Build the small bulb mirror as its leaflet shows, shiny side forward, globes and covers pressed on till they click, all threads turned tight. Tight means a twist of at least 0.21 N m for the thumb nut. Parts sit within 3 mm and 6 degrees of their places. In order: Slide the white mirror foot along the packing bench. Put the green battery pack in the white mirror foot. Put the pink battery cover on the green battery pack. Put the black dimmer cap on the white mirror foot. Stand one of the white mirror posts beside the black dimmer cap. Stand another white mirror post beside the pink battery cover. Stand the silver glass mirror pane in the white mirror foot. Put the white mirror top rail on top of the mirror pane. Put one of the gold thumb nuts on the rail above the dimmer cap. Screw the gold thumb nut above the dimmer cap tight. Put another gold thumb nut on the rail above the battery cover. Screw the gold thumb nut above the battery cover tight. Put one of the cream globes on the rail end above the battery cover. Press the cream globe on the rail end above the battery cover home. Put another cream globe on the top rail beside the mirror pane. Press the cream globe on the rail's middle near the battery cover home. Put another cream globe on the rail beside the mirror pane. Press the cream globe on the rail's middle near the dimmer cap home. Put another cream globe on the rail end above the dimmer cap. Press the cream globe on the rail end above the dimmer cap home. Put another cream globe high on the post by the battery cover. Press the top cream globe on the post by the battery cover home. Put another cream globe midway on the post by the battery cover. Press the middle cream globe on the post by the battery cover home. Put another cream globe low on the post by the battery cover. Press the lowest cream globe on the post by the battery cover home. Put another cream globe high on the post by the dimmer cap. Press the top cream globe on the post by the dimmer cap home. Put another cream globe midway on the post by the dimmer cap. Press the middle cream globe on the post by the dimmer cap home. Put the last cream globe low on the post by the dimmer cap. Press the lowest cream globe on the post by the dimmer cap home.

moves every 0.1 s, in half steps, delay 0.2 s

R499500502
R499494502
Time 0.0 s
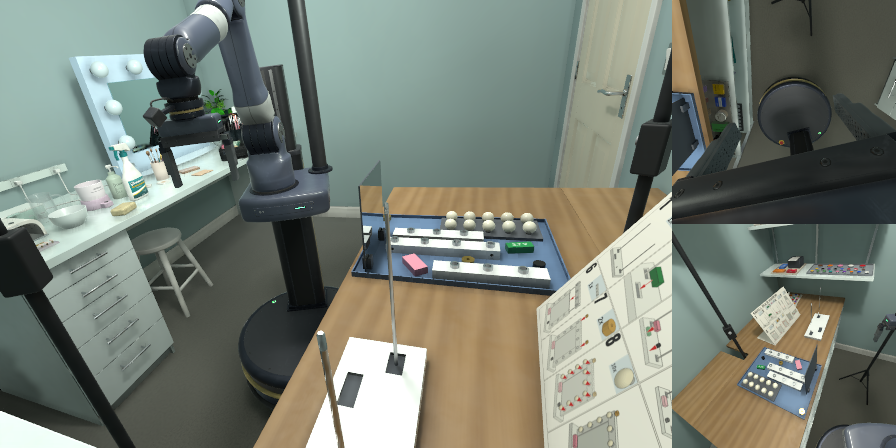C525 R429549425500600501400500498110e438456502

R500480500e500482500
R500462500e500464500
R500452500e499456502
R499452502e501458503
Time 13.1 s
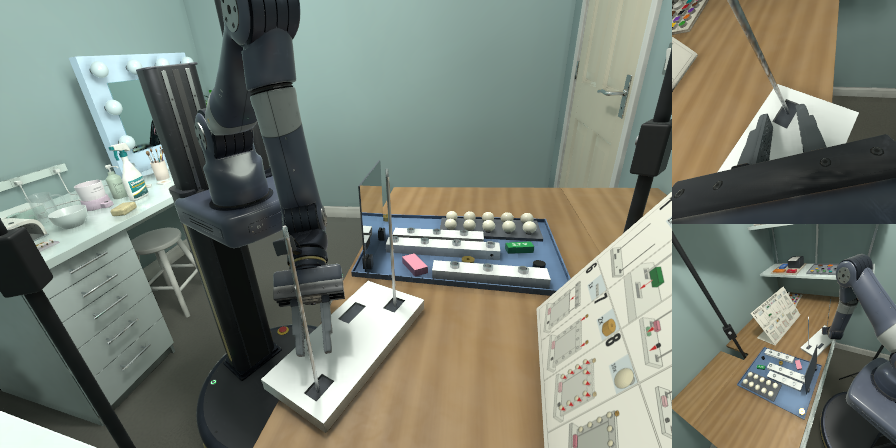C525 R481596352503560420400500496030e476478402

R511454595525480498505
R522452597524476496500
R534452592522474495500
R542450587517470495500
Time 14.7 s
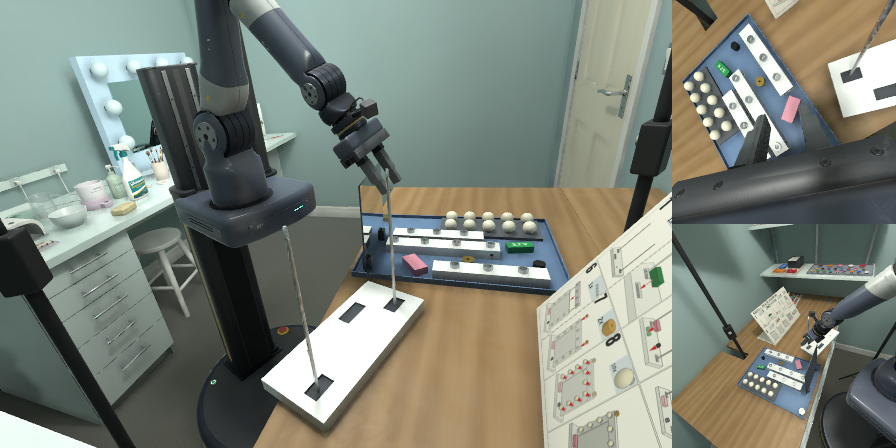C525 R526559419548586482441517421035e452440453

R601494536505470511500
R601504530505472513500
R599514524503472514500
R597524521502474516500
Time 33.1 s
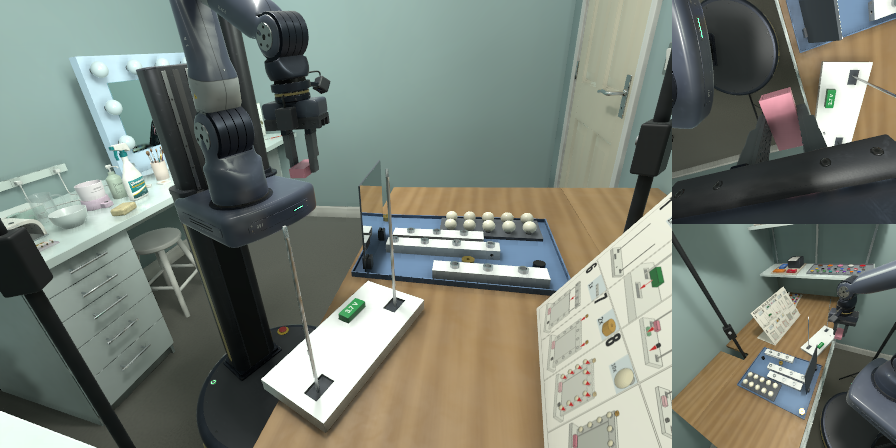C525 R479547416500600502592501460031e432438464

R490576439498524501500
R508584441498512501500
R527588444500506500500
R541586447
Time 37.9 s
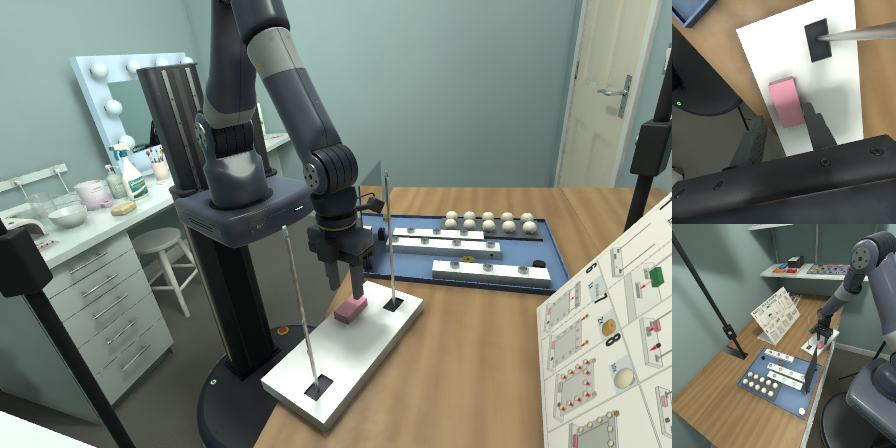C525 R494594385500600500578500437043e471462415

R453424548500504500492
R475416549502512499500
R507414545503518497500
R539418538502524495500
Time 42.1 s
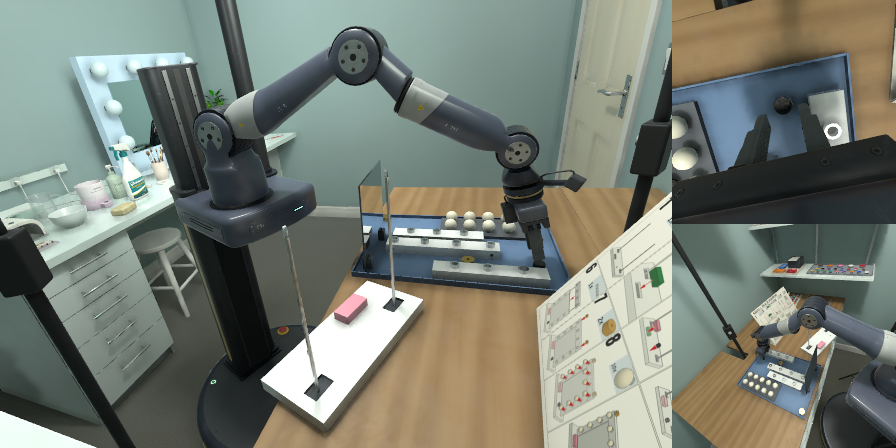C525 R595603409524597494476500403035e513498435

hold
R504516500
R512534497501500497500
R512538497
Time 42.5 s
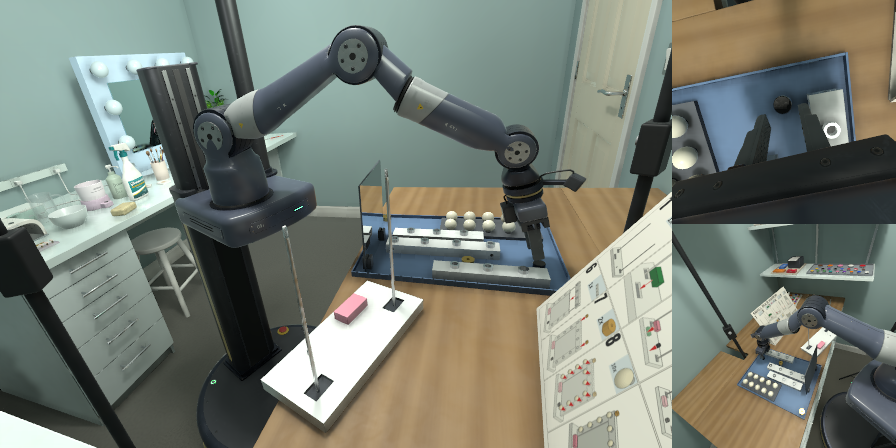C525 R595603409524597494475500403035e513498435

R507530497
R502518499
hold
hold
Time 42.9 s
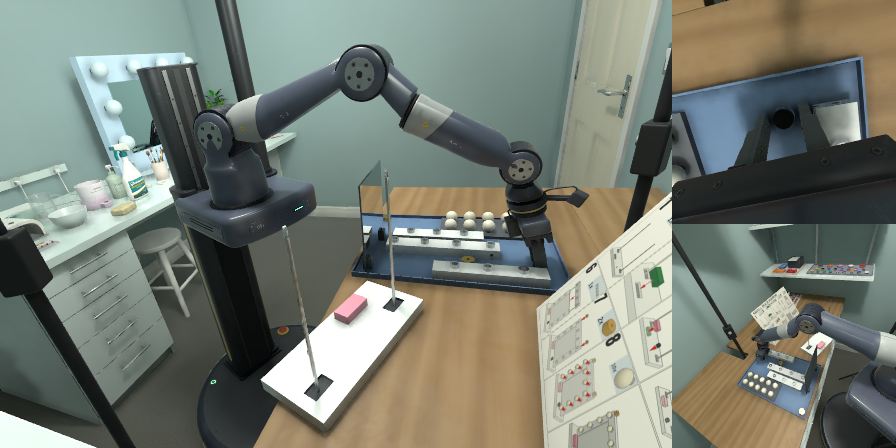C525 R597611408525597494476501403035e515506434

hold
R498498501500500500465
hold
hold
R497498499
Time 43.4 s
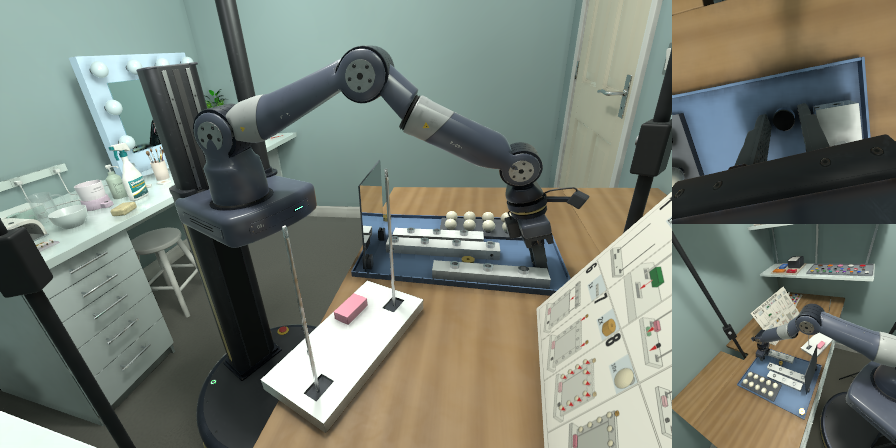C525 R597611408525597494476501403029e516507434

hold
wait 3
R498468501
R493438503
R474426515499504503500
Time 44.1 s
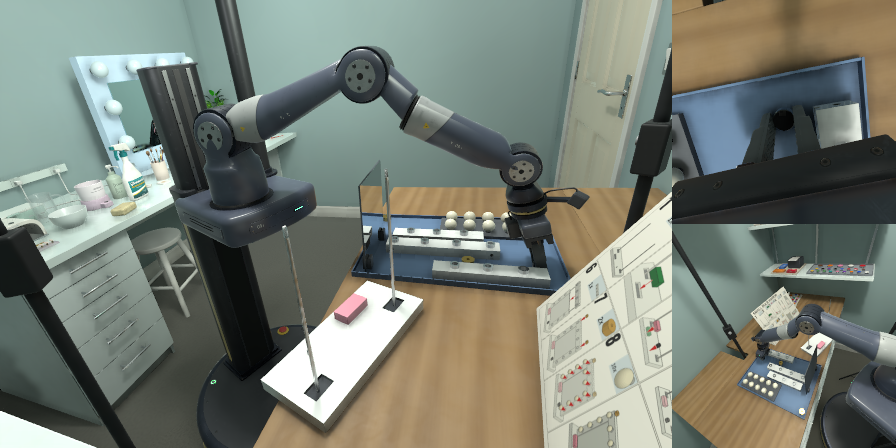C525 R597611408525597494476501403023e516507434

R452430531500506506500
R432436539501508508500
R417440536499512509500
R409446531499514507500
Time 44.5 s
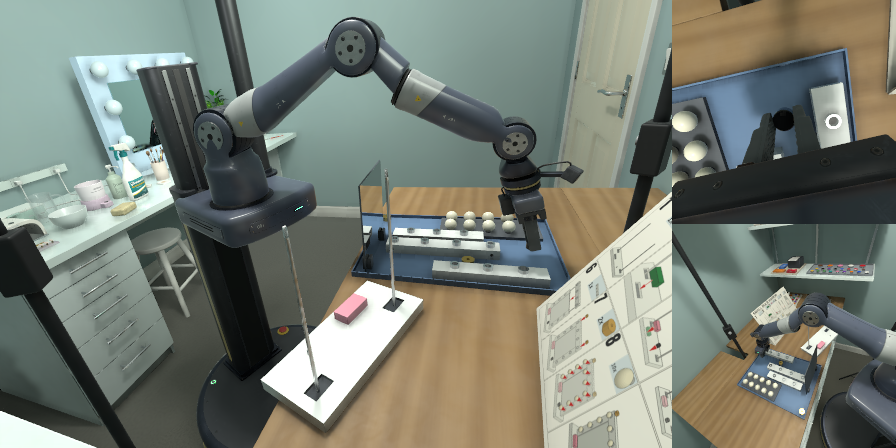C525 R592597412523597493473500404023e511492437

R402450525499514507500
R399456518499514507500
R396460510499516507500
R392464501500520504500
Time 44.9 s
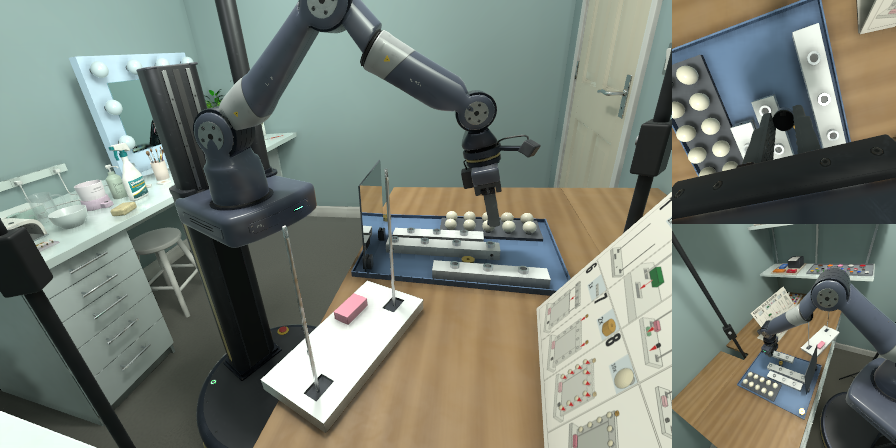C525 R573585418518598490464497407023e501472443

R392470495500522504500
R389476487500522504500
R391480482497524503500
R391484478497526503500
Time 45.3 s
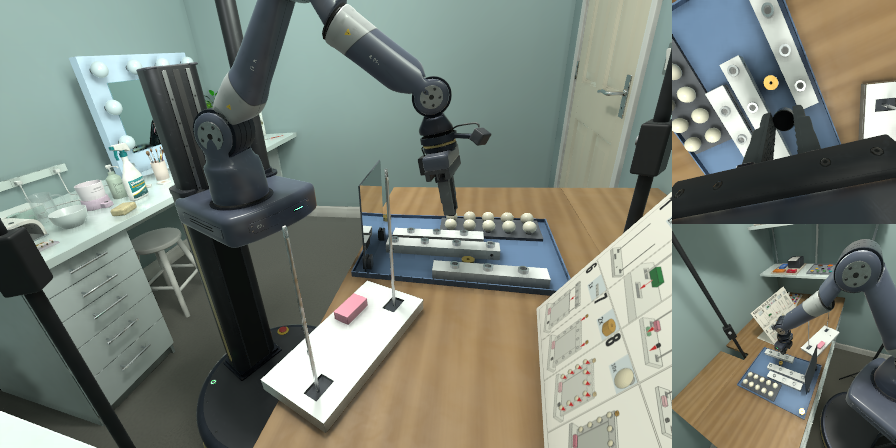C525 R550577419513598487451495413023e487458445

R392488473499528503500
R393494466499532503500
R393496462498534501500
R398500457498536501500
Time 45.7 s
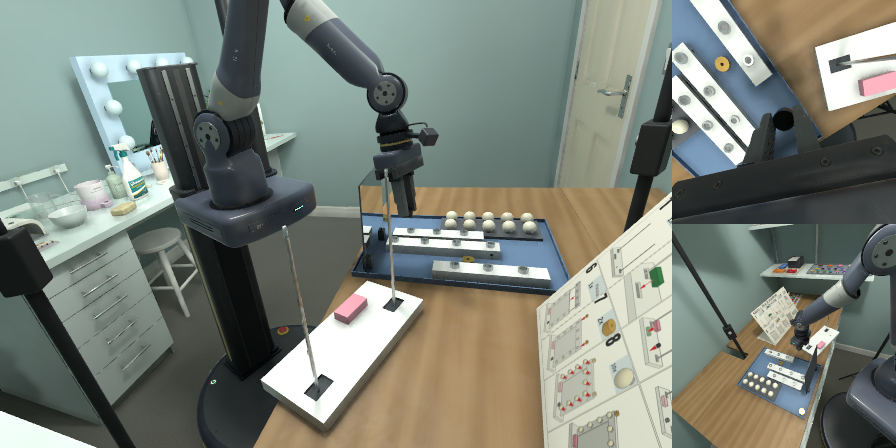C525 R527574414509598484436493424023e474450445

R402504456498536501500
R406506454498538501500
R412510454498538501500
R419512451498536501500
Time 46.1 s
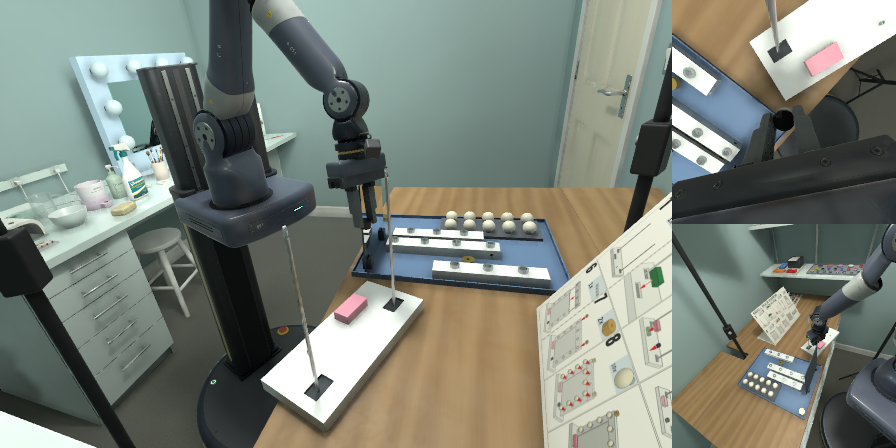C525 R505574405504598482418493443023e463446442

R421514450498538501500
R427518448497538499500
R430522445497538499500
R436526438497538499500
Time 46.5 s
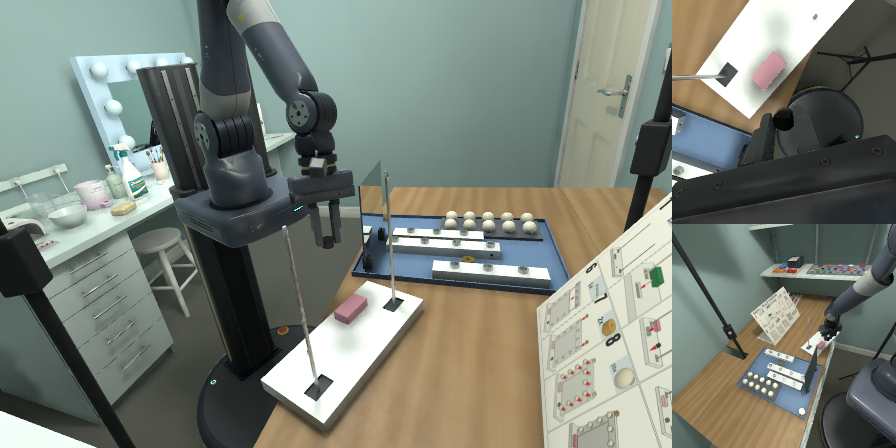C525 R487577395499598481405492469023e458446437

R440530432496536500500
R449540424495534498500
R465550415494532496500
R496554417494522496500
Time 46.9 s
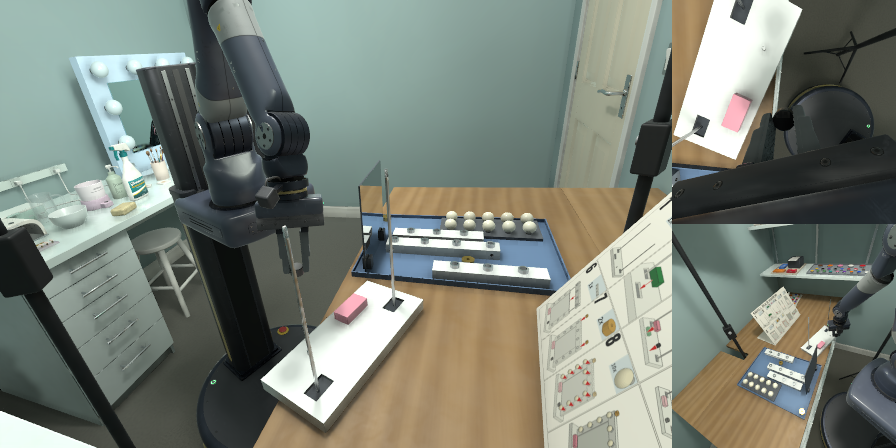C525 R473582382494598480400493497023e456449426

R522556426493514494500
R538544445491506495500
R541532464494500496500
R530516483497498497500
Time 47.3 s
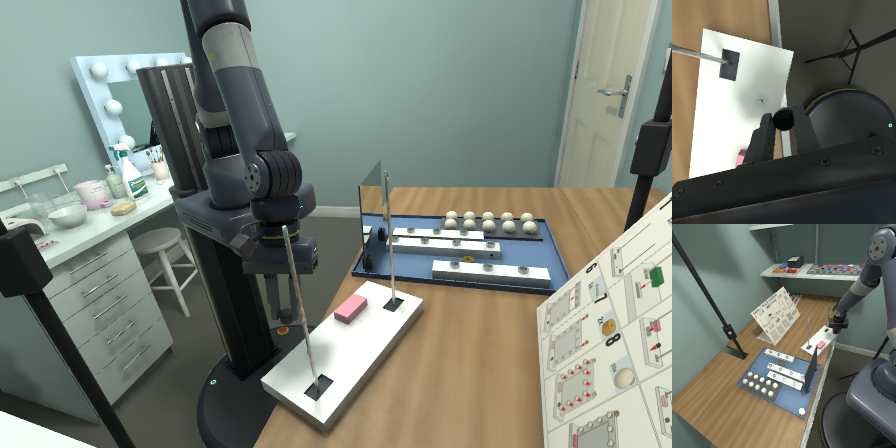C525 R471594364494597478401497516023e458460410

R513506495
R504500498
hold
hold
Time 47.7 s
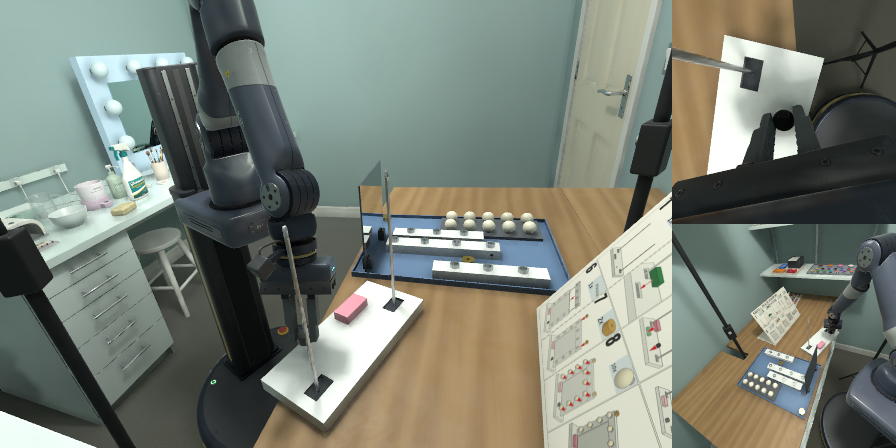C525 R477599359495597475401499516023e462465406

hold
hold
hold
R501500502
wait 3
R499510503
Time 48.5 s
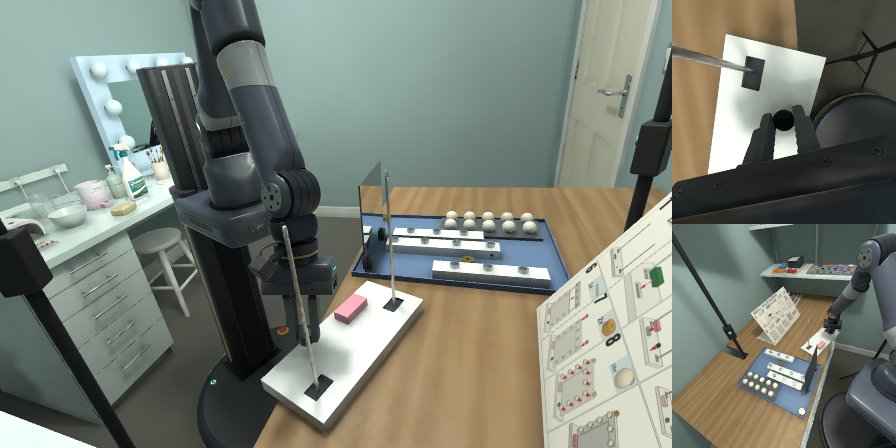C525 R477599359496597475401500516023e463465406

R498520505
R498514505
R499506503
R498510501497500499500
R498520501
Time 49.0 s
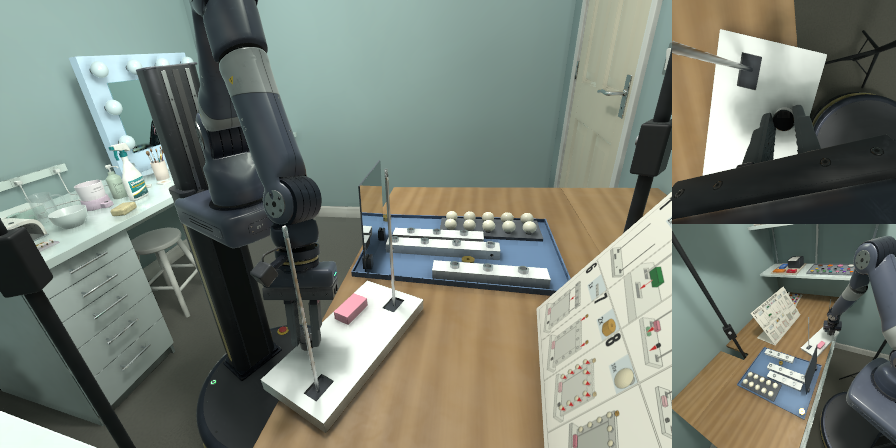C525 R477602360496597475401499516023e464467404

R499516503500500500500
hold
R499500503
hold
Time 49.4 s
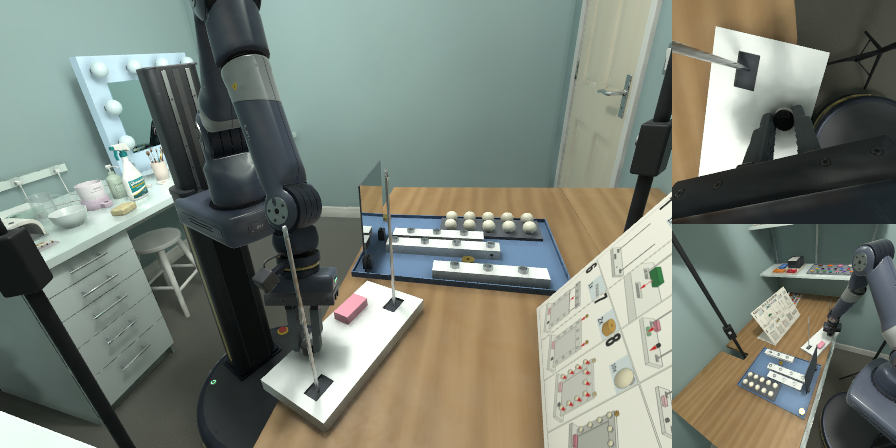C525 R477605360496596474401500516023e465469403

R499500503
R499504503
R498510501
R498514501
R498512501
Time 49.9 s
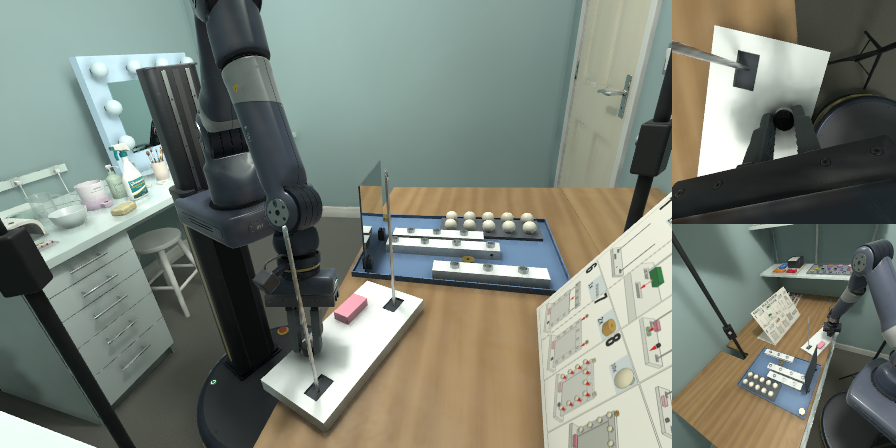C525 R477605360496596474401500516023e465469403

R499512503
R499510503
R499502503
R499494503
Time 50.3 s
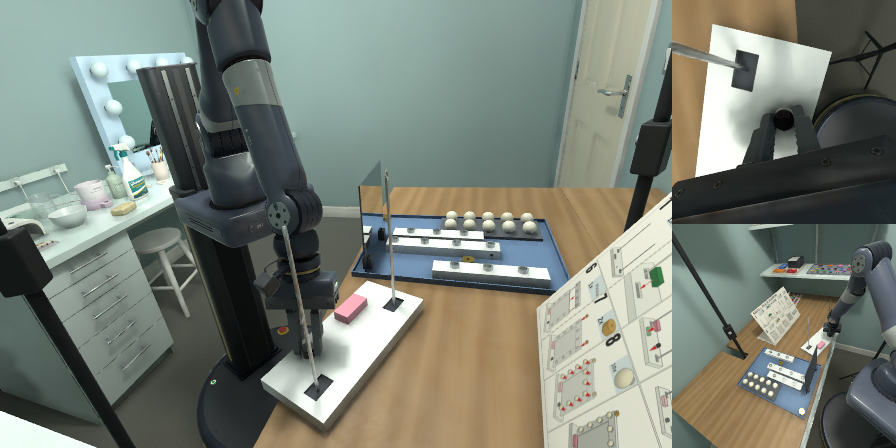C525 R477606360496596474401500516023e465470402

R499492503
hold
hold
R500490500500500500512
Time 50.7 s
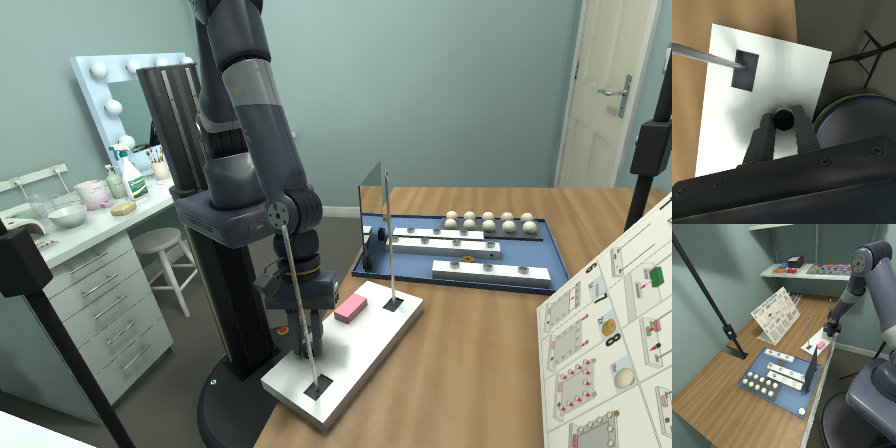C525 R477606360496597474401500516023e465470402

hold
R499496503
hold
hold
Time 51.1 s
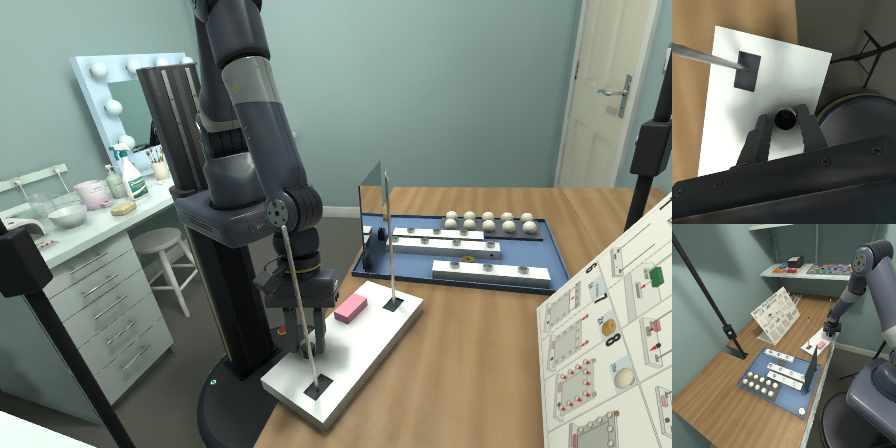C525 R477605360496597474401500516035e465469403

hold
R500480506
R502444514
R498418531501496502500
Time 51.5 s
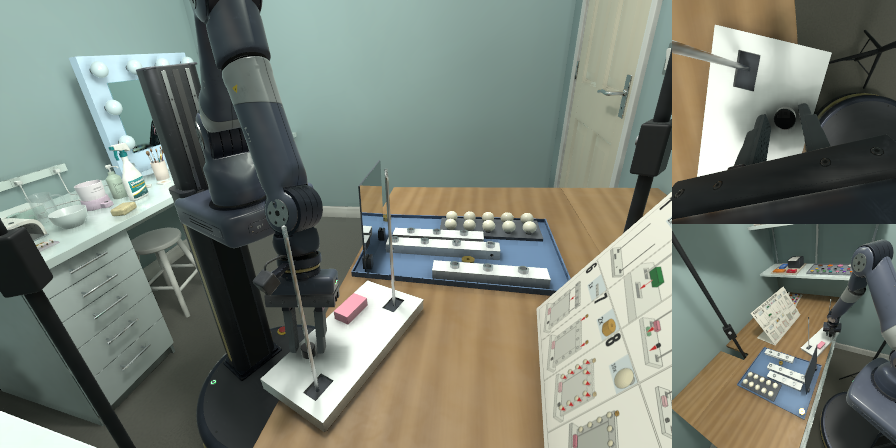C525 R477605360496597475401500516035e465469402

R492412549504488509500
R494414559505482513500
R504412563503478512500
R517414562503476512512
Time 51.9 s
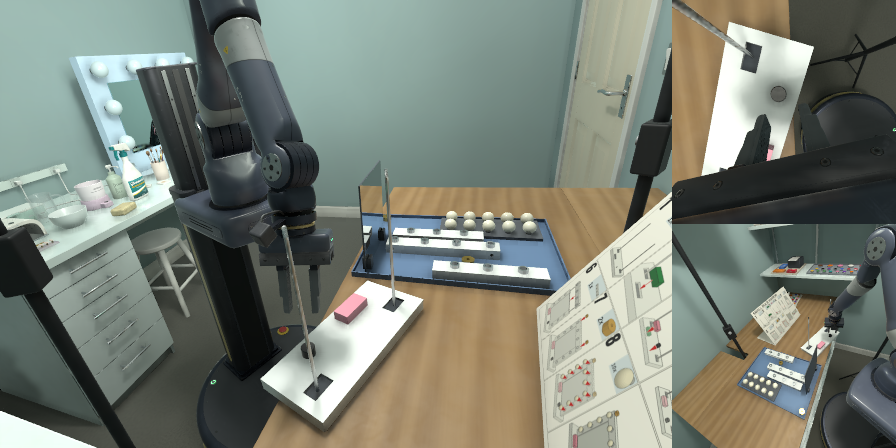C525 R477588368493597476401495510035e461458414

R529420560504472509500
R541424557503468507500
R553428556503468507500
R565434553503466507500
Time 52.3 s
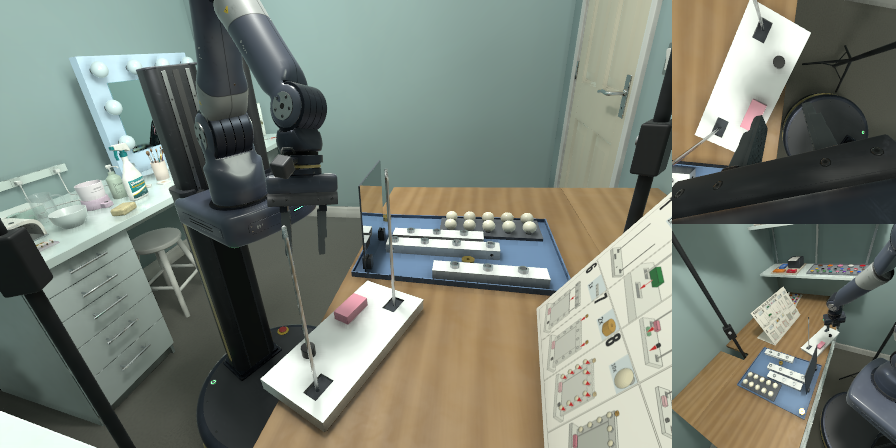C525 R481569381491596475401488490047e455446434

R572444548505464507500
R580450547507462508500
R587460544507464508500
R595470541510466509500
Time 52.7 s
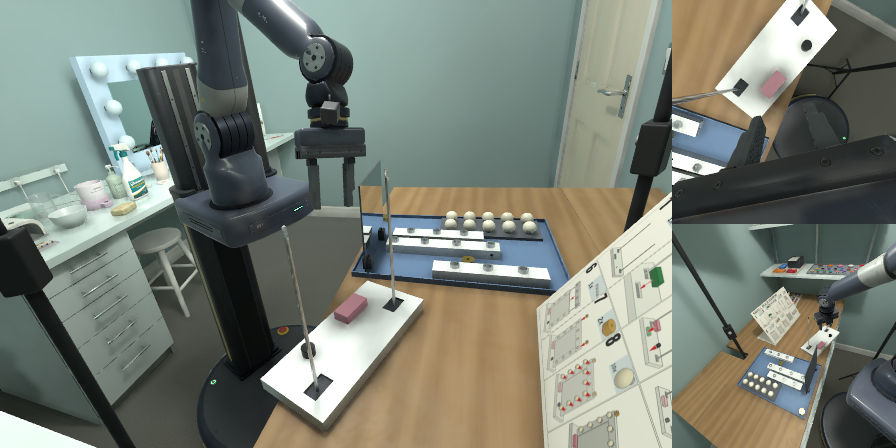C525 R496555393492597475408483464047e452441446

R597482536513466510500
R598494533513468512500
R601506530514470514500
R599520524514472514500
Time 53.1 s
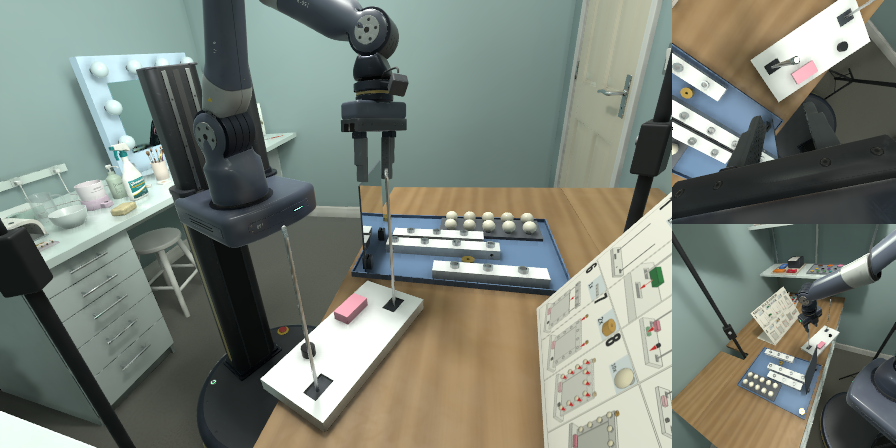C525 R516549402490598480422480440047e459443448

R595532520515474515500
R590546515518478517500
R584556509518480517500
R573566505519482514500
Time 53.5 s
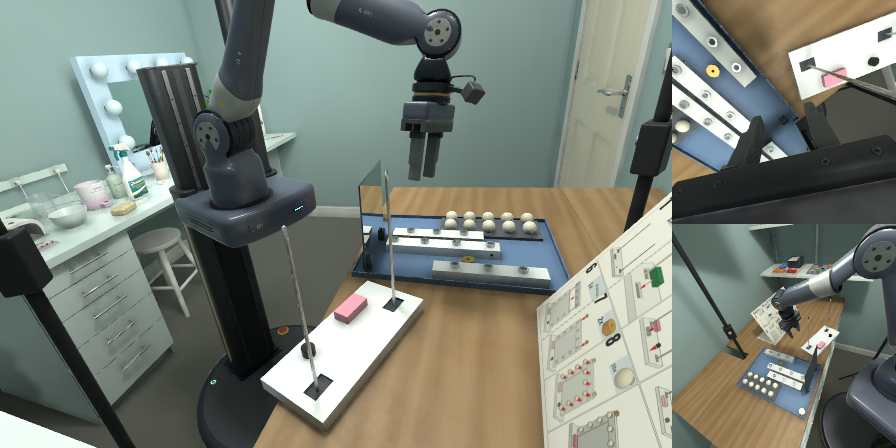C525 R538555407481598489439479423047e478453443

R564576502519482514500
R555582497519484514500
R550590495521486513500
R541592490522486511500
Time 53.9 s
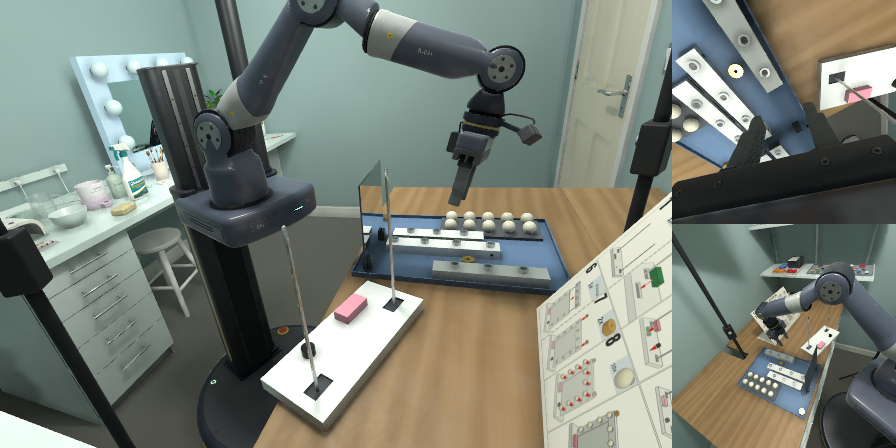C525 R554570409470595499453484413047e499472437

R532592489521486509500
R523584488518490506500
R516566491513492501500
R508544494509494501500
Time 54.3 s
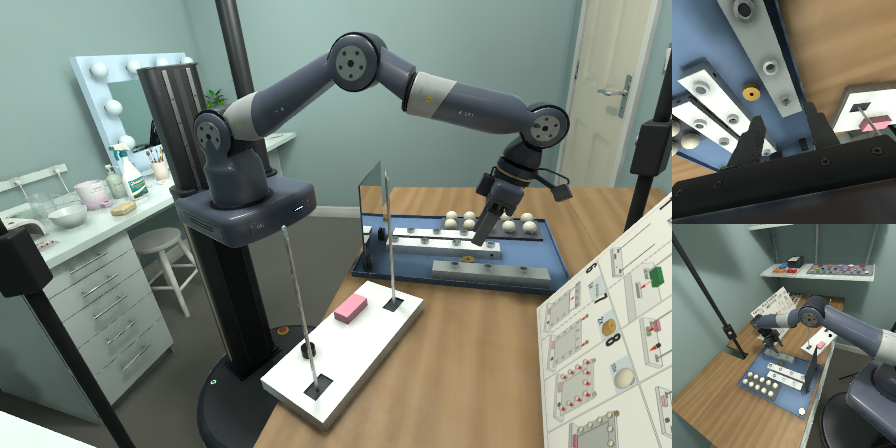C525 R563591407461591511463495407047e512501431

R503520497
R499506498502500499500
hold
hold
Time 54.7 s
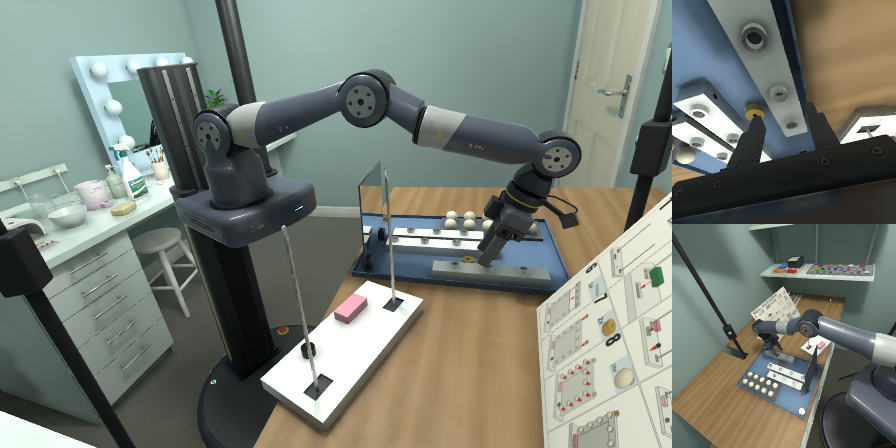C525 R565599406459590515466500406047e515517428

hold
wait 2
R496496500
hold
hold
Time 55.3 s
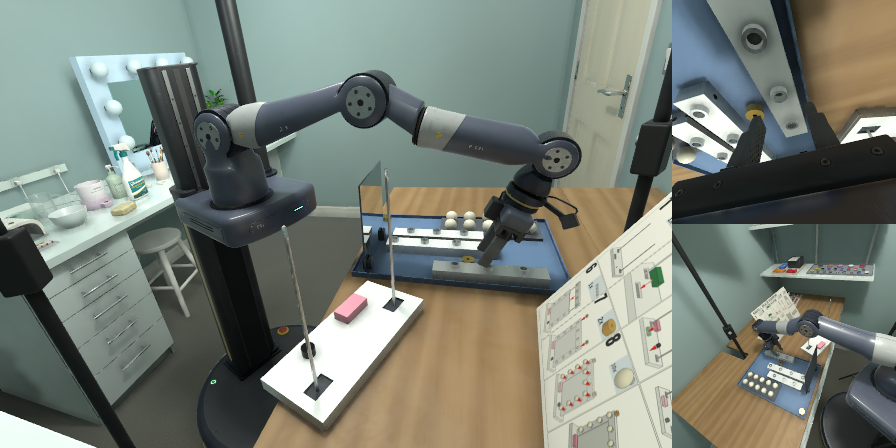C525 R565599406459590515466500406047e515517428

hold
R488518503499498498500
R479538507
R479540507
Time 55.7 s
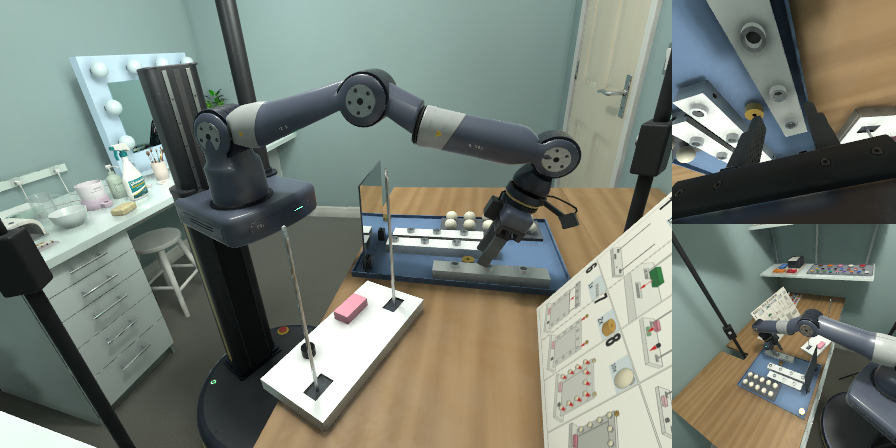C525 R565600406460590515466500406047e515517428

R483532505
R488520503
hold
R498498501
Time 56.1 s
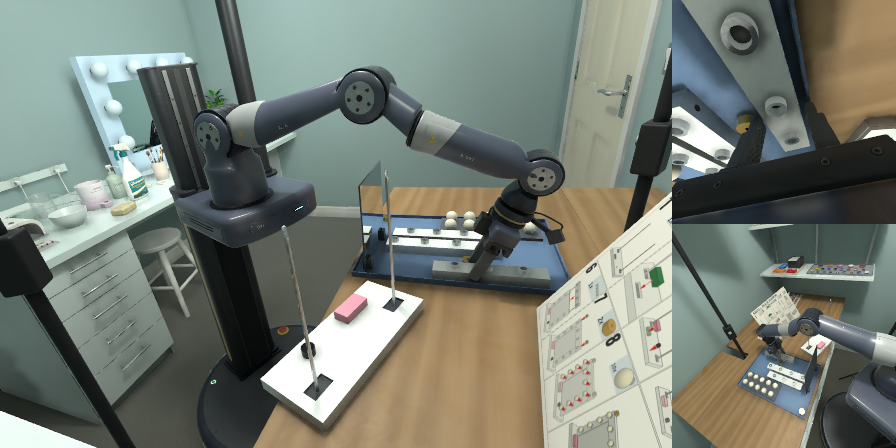C525 R561608407460590514467500406047e515515428

R498496501500500500460
R498498501500500500460
R498498501500500500460
R498498501499500498490
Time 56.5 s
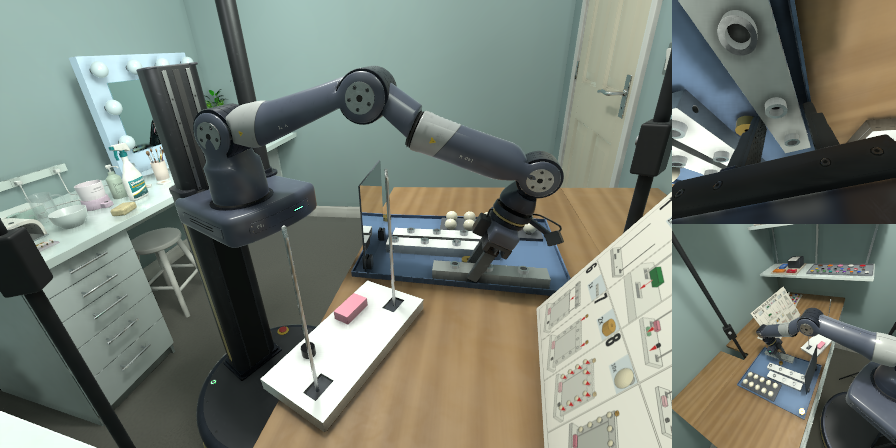C525 R561608407460590514467500406041e515515428

R498498501499500498490
R497500499500500500490
hold
hold
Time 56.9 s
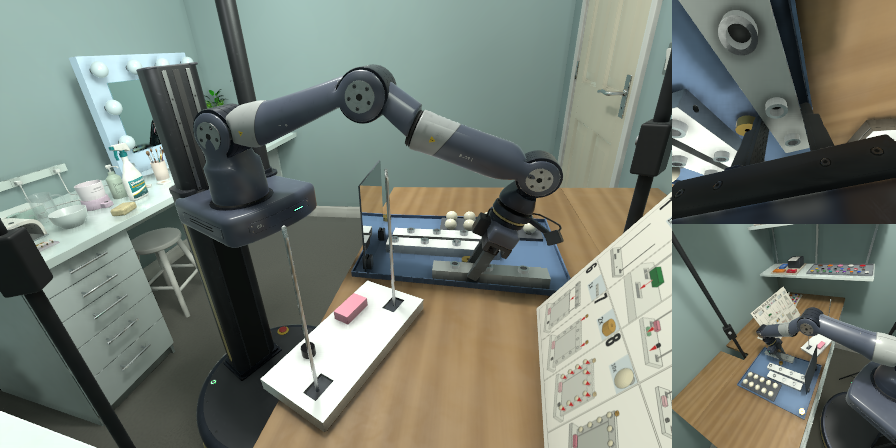C525 R561608407460591514467500406040e515515428

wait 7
R497470499
R497440499497500499500
R498430496488500496500
R495436493477502496500
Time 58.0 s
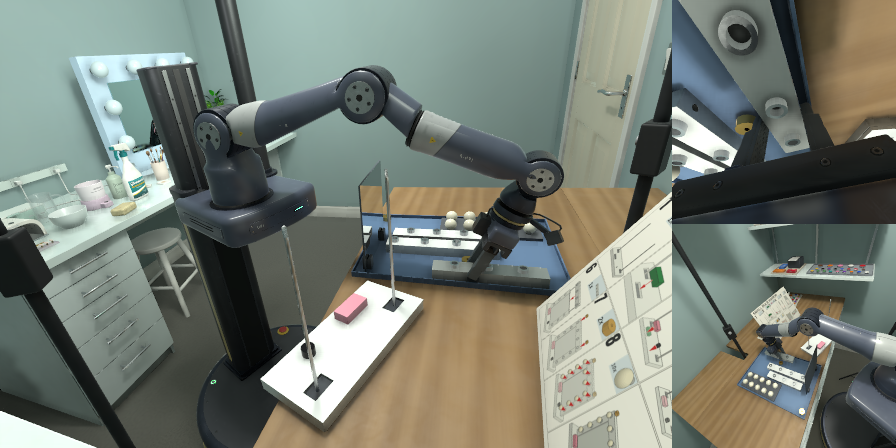C525 R561606407460590514467500406040e515514428

R490440487468502496500
R486444482465500493500
R483444479464500491500
R481444475465500488500
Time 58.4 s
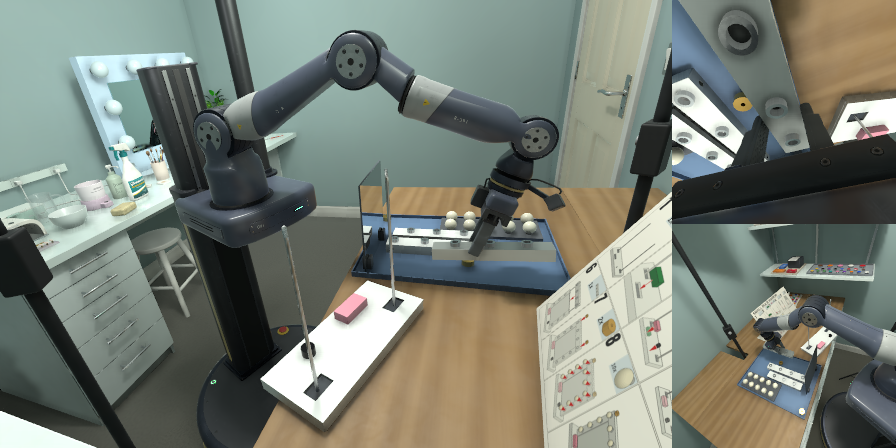C525 R560593405462593500466486407040e512498432

R478444472464500487500
R475444471466498486500
R473442470467496483500
R472442468468496481500
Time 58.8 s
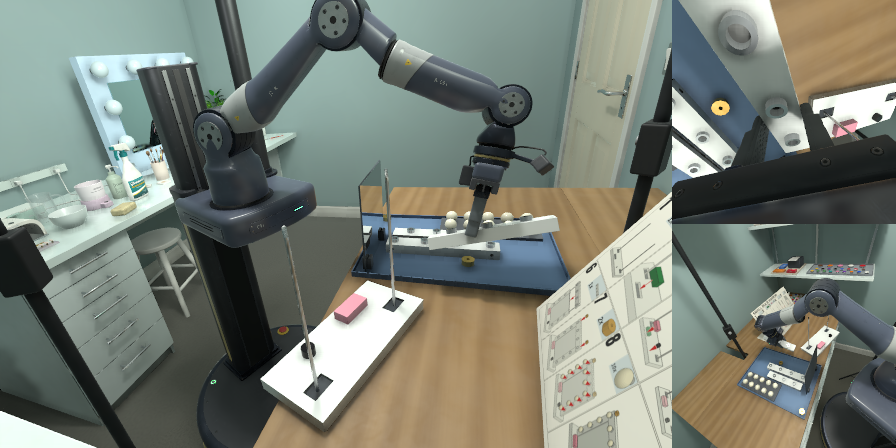C525 R556581400471592475464465414040e505481438

R469440467469496478500
R466440464470494475500
R463438463474492474500
R463438461478492472500
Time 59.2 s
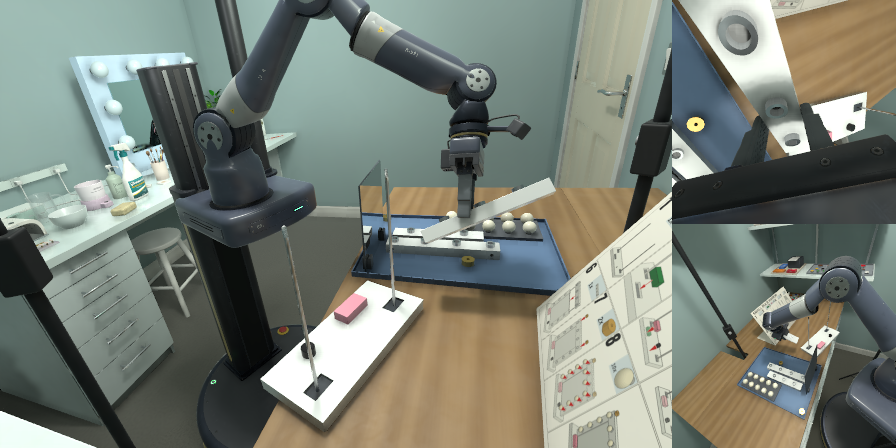C525 R551568392485587452460451423040e495466442

R460438460479494470500
R458438461483494468500
R457436459486492467500
R454436456488492466500
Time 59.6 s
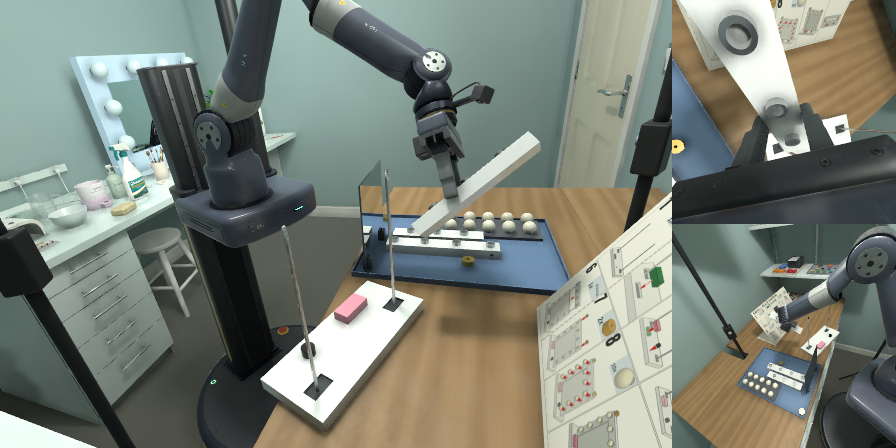C525 R543555384506577437453447430040e480454444

R449434456489492463500
R446432453493492462500
R441430451498494464500
R437430446499494466500
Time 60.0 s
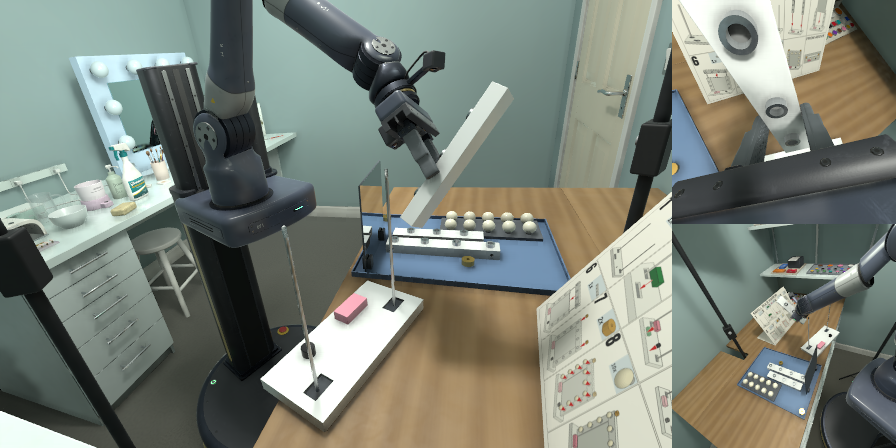C525 R534541374530567432444455431040e462445446

R432430446500494470500
R434436449505496474500
R438442450504496479500
R445454456505496487500
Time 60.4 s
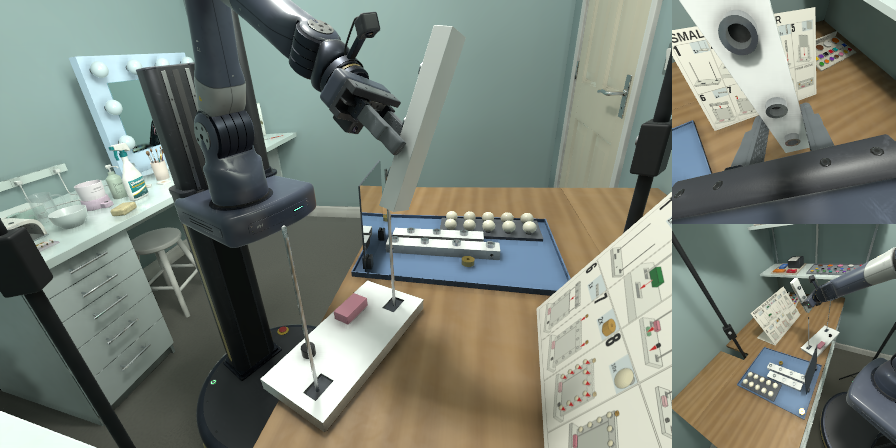C525 R521527363549556434438470428040e446440449

R443456456510498492500
R433454447513498495500
R424458441514498498500
R418466438519500505500
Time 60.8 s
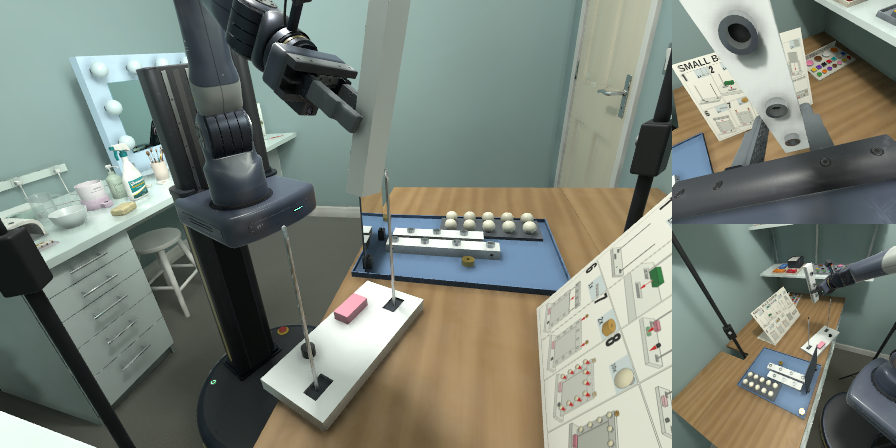C525 R508516352558553438437482425040e439439451

R417480441522502512500
R422504446527504517500
R438526459529504518500
R460544475529502518500
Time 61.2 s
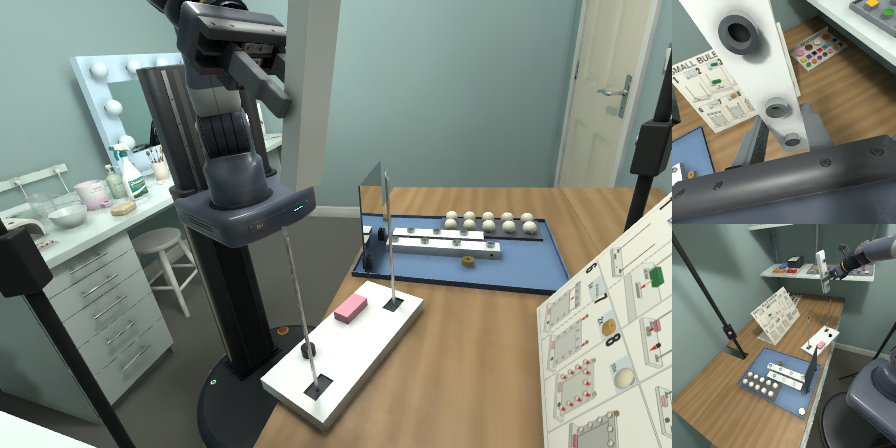C525 R490509339556564447438491422040e437439446

R479544491523500514500
R493528499515500509500
hold
hold
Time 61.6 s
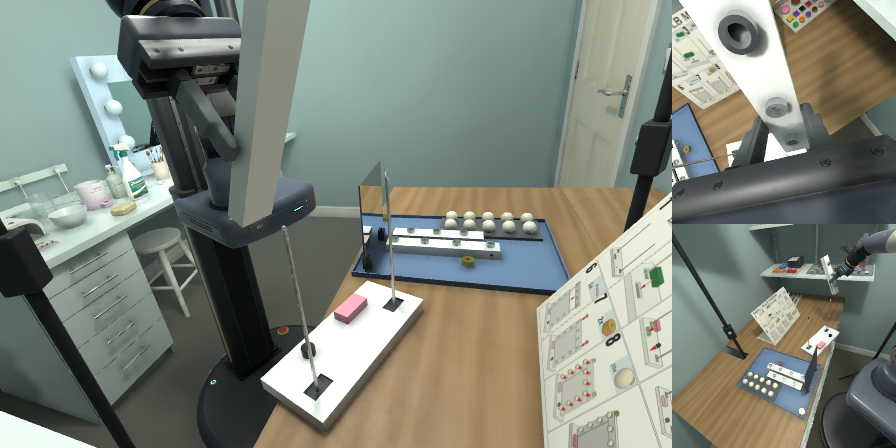C525 R480517333546580462437499422040e438443434

R499498503
hold
hold
hold
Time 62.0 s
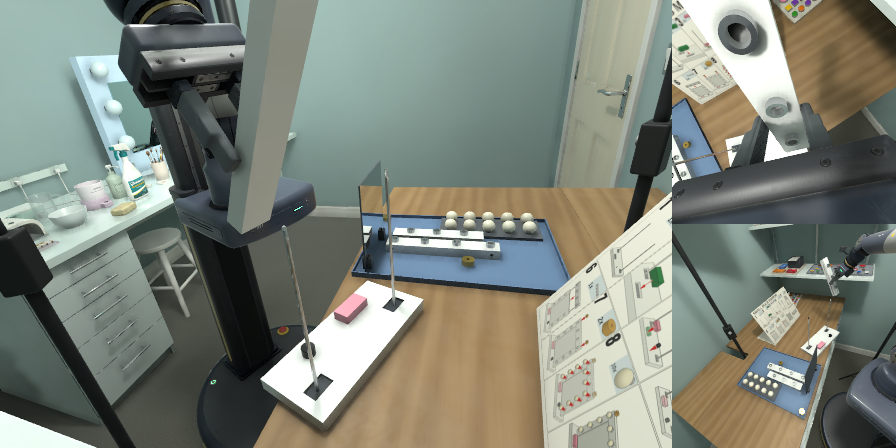C525 R480518333544582464437500422040e438443433

hold
R501498502
hold
R501498502
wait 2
R503498512491498489500
R503498523482498477500
R501498528480500473500
